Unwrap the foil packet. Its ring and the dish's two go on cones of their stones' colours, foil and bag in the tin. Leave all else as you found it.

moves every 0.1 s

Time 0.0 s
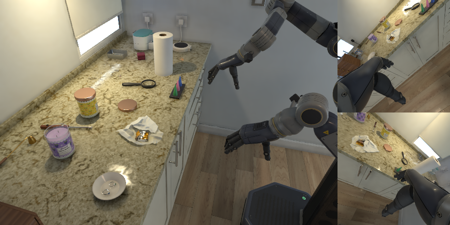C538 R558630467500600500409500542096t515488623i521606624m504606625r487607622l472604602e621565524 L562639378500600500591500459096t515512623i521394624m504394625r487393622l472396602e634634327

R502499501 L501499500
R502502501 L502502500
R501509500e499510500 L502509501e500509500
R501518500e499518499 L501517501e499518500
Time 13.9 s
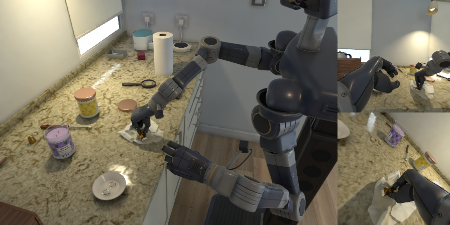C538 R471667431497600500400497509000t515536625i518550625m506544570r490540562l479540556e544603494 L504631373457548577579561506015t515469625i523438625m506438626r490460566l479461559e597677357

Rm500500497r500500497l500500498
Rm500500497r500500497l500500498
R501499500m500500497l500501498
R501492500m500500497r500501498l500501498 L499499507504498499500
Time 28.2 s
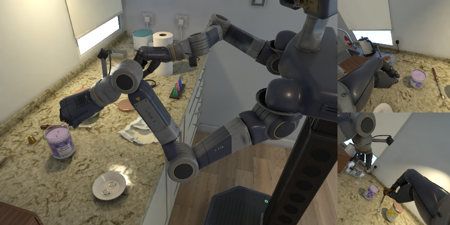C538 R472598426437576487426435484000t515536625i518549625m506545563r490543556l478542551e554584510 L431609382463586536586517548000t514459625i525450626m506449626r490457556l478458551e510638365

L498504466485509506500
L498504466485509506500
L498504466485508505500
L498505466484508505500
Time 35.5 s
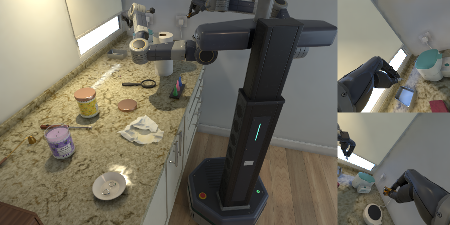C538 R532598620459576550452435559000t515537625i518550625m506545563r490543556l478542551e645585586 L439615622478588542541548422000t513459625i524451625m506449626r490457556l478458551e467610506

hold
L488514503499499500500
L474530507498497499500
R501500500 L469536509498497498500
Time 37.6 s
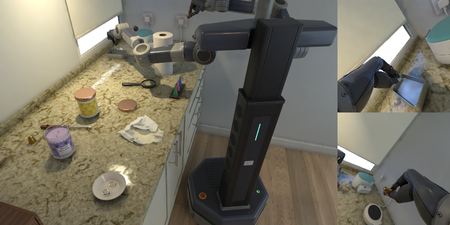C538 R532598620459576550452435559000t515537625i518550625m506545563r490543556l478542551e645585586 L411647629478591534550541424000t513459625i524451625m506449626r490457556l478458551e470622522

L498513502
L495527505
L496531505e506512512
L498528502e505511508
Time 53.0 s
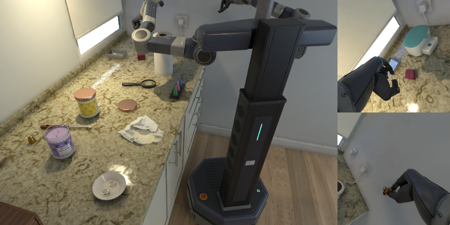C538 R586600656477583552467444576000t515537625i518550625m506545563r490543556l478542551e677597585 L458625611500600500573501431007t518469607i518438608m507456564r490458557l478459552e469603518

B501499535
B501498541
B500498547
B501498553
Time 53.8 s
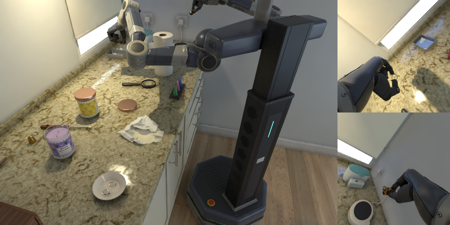C538 R535600645462583541444444561000t515537625i518550625m506545563r490543556l478542551e645597606 L428625561499600500591501459007t517469607i518438608m507456564r490458557l478459552e468603478

B501497573
B501497576
B501497579
B502497581
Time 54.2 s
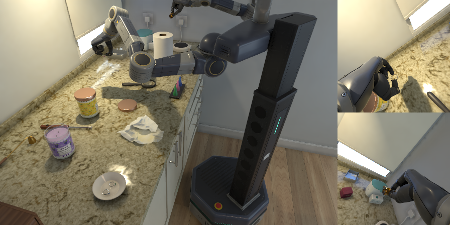C538 R501600626453583531431444546000t514537625i518549625m506545563r490543556l478542551e617597615 L418625520499600500598501481008t517470607i518438607m507456564r490458557l478459552e476603448

B502497581
B501497581
B501496582
B501496581
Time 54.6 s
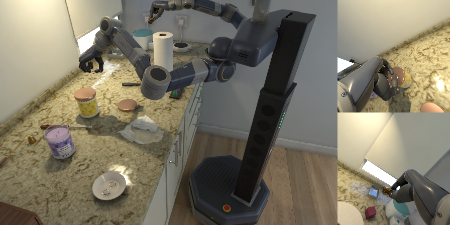C538 R471600599447583518422444527000t514537625i518549625m506545563r490543556l478542551e586597617 L417625474499600500600501507008t517470607i518438607m507456564r490458557l478459552e492603420

B501497579
B501497578
B502497576
B502497572
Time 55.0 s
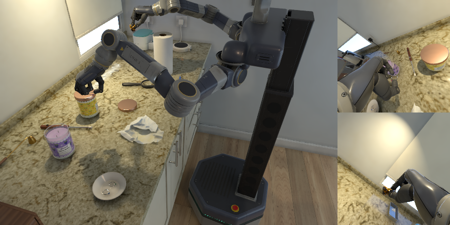C538 R450600566444583505418444507000t514537625i518549625m506545563r490543556l478542551e557597612 L428625432499600500595501531008t517470607i518438607m507456564r490458557l478459552e514603398

B501497568
B501497565
B501497561
B501498555
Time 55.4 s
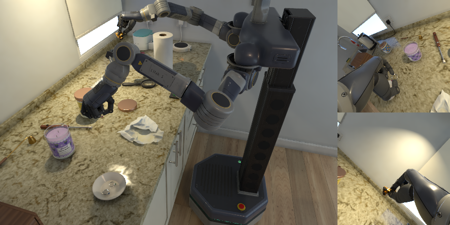C538 R439600535444583493418444490000t514537625i518549625m506545563r490543556l478542551e535597602 L445625400499600500587501549008t517470607i518438607m507456564r490458557l478459552e536603384

B501498550
B501498544
B500498538
B500499532
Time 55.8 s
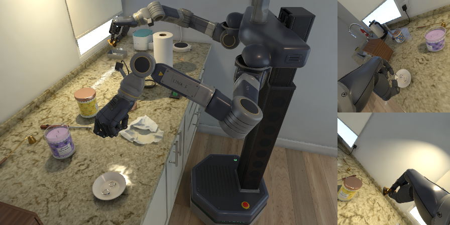C538 R435600513446583485420444479000t514537625i518549625m506545563r490543556l478542551e520597593 L460625380499600500579501561008t517470607i518438607m507456564r490458557l478459552e552603377

B500499526
B500499519
B500500512
B501500506
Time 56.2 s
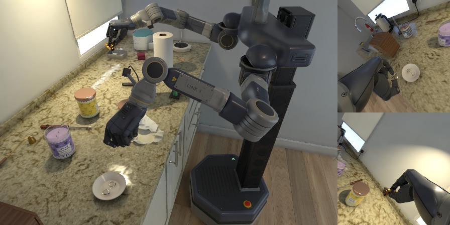C538 R435600503447583482422444474000t514537625i518549625m506545563r490543556l478542551e515597588 L468625371499600500575501566008t517470607i518438607m507456564r490458557l478459552e560603374

Lt500497498i501504499
hold
hold
hold
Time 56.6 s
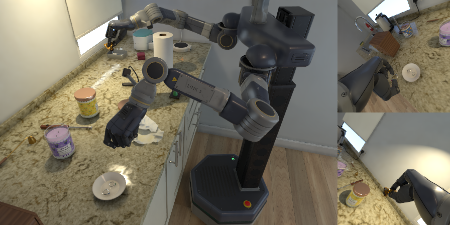C538 R434600503447583482422444474000t514537625i518549625m506545563r490543556l478542551e514597588 L468625371499600500575501566007t517469607i518438608m507456564r490458557l478459552e560603374

hold
hold
hold
R505500524500504499500 L508502523500506500500
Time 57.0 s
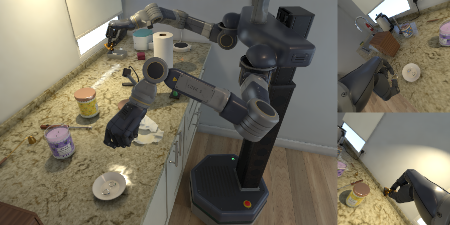C538 R434600502447583482422444474000t514537625i518549625m506545563r490543556l478542551e514597588 L468625371499600500575501566007t517469607i519438608m507456564r490458557l478459552e560603374

R509500546500508497500e517500526 L514504546500511500500
R511500554500509497500e521500529 L517503554500512500500
R511500554500509497500e521501526 L517504553500513500500
R509502552500510496500e522500524 L516506551500513500500
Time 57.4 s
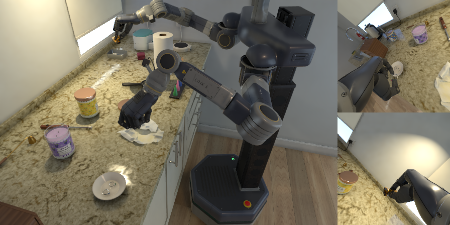C538 R439600528449585490416448486000t514537625i518549625m506545563r490543556l478542551e523598600 L475627395499600499587501549007t517469607i518438608m507456564r490458557l478459552e562607373

R508502550500510496500e522500522 L516506550500513499500e496503501
R509500551501509497500 L516506551501513499500e491501503
R510500551501509497500e518514517 L516505552501513500500e489500502
R510501552500510497500 L516505552501513500500
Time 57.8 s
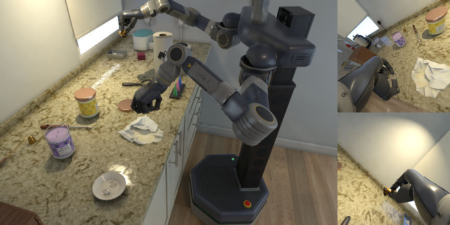C538 R442601548451587497413451497000t514537625i518549625m506545563r490543556l478542551e533600610 L481630415499600500594501533007t517469607i518438608m507456564r490458557l478459552e560607374

R509502552500510496500 L516505551500513500500
R507503552501509496500 L516506551500513499500
R505505551501510497500e520503512 L516506550500513499500e477496509
R501508551500511497500e517502510 L516505551501513500500e476495512
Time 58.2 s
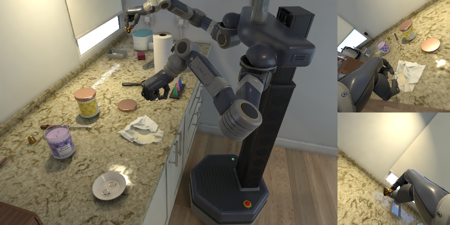C538 R445603574456590505411456512000t514537625i518549625m506545563r490543556l478542551e542604616 L488633441500600499599501511007t517469607i518438608m507456564r490458557l478459552e551607377

R498512550500510497500e513505507 L516505551501513500500e472494516
R494518548501507497500e511510506 L516506550500513500500
R489521545e509517505 L516506550500513500500
R485525542500501500500e506520503 L516505550501512499500
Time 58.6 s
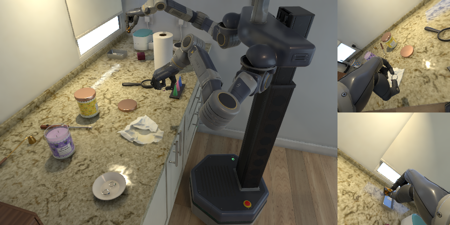C538 R440612595460591508411459519000t514537625i518549625m506545563r490543556l478542551e548608619 L495636464500600499600500491007t517469607i518438608m507456564r490458557l478459552e537604385

R482528539e503520501 L516505551501512499500
R479530535e497517498 L516506550500513500500
R477532532 L516507549500513500500
R476532530 L516508549501512500500
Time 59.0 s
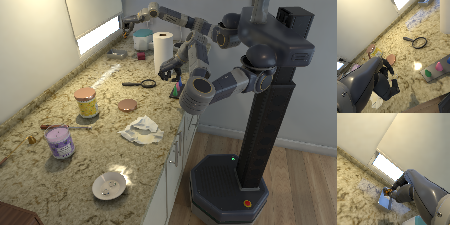C538 R430626612461592508411460520000t514537625i518549625m506545563r490543556l478542551e547616619 L501639487500600499596500472007t517469606i518438608m507456564r490458557l478459552e522601400

R476533529 L516509550501512500500
R475533529 L516510549501512500500e478498543
R475533529 L517511548500511500500e481497544
R475532529 L516511548500511500500e484501546
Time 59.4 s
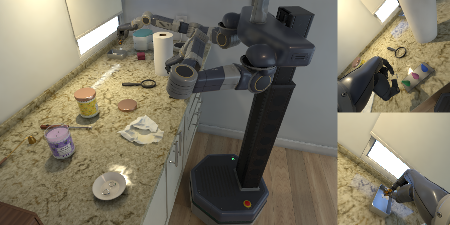C538 R419642625461592508411460520000t514537625i518549625m506545563r490543556l478542551e540622614 L508644510500600499590499455007t517469606i518438608m507456564r490458557l478459552e511600420

R477529527 L515511545501510500500e488504542
R486517515 L510507526501506500500
R496504503 L504502506
L502499498
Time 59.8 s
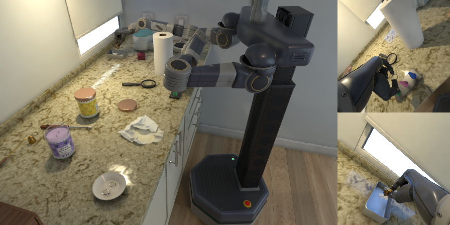C538 R413649632460591508411460520000t514537625i518549625m506545563r490543556l478542551e533624609 L511646520500600499586499449007t517469606i519438608m507456564r490458557l478459552e508601432

Lt501499499i500504497
hold
hold
R501499497 L500500499
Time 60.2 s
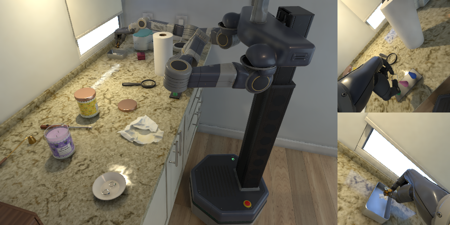C538 R413649632460591509411459520000t514537625i518549625m506545563r490543556l478542551e533624609 L511646520500600500586500449007t518470607i518438607m507456564r490458557l478459552e508601432

L501500497
R502498497
hold
hold
hold
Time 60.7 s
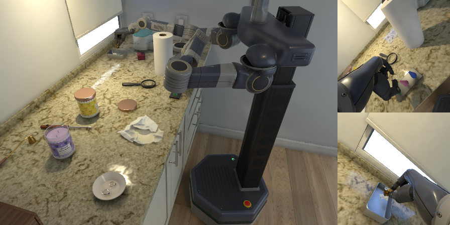C538 R413648631460591509411459520000t514537625i518549625m506545563r490543556l478542551e533624609 L511646519500600500586500449007t518470607i518438607m507456564r490458557l478459552e508601431

R500513499 L500515496
R499527499 L499530492
R499528499 L499529493501500501500
R500522499 L500521497
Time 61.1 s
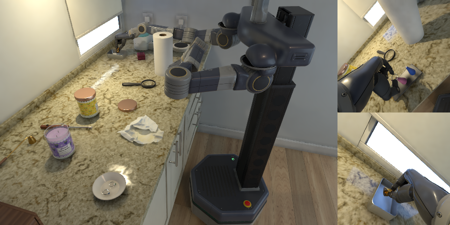C538 R412658631460591509411459520000t514537625i518549625m506545563r490543556l478542551e533629607 L510656517500600500586500449007t518470607i518438607m507456564r490458557l478459552e508607428

R501519500 L501517499e500507499
R502515499 L502515500
R502508498 L501508499t499498498
L501502499
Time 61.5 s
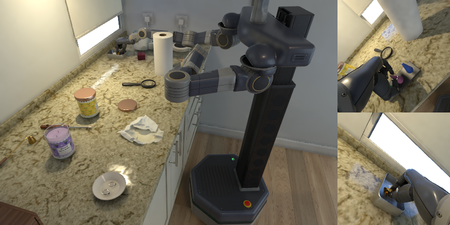C538 R412665631460591508411459520000t514537625i518549625m506545563r490543556l478542551e533632606 L510662517499600500586501449007t518470607i518438607m507456564r490458557l478459552e508610428

R501499499
hold
hold
hold
hold
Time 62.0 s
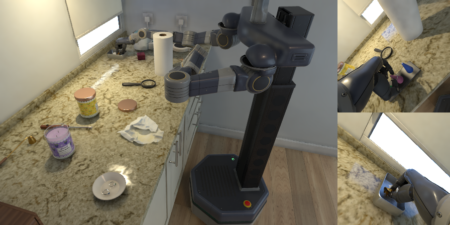C538 R412665631460591509411459520000t514537625i518549625m506545563r490543556l478542551e533632606 L510662517499600500586501449007t517469606i518438607m507456564r490458557l478459552e508610428

R502497498
L502499498
hold
hold
